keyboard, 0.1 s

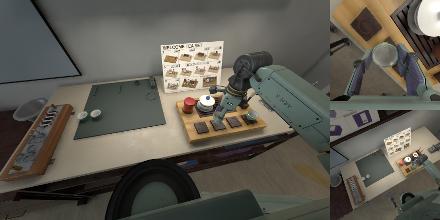R 252 408 307, -1 100 0, 48 1 88, 51. Base. Head -11 50. Camera 528, 0 77 64, 100 0 0

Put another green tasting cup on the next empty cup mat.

> d23 r1 w3 x6
